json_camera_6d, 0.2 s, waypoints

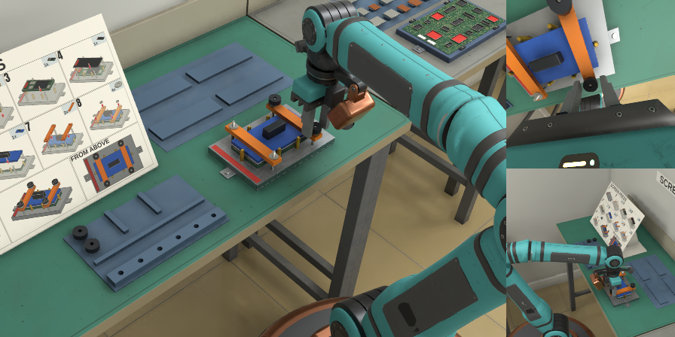R 121 -82 1453, -6 73 68, 78 -39 49, 35. Camera 984, 6 -73 -68
{"arm": {"position": [0.121, -0.082, 1.453], "rotation": [-0.628, -0.558, 0.542, 0.776, -0.393, 0.493], "gripper": 0.035}}

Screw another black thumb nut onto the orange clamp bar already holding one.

{"arm": {"position": [0.121, -0.082, 1.453], "rotation": [-0.625, -0.560, 0.544, 0.778, -0.391, 0.491], "gripper": 0.040}}
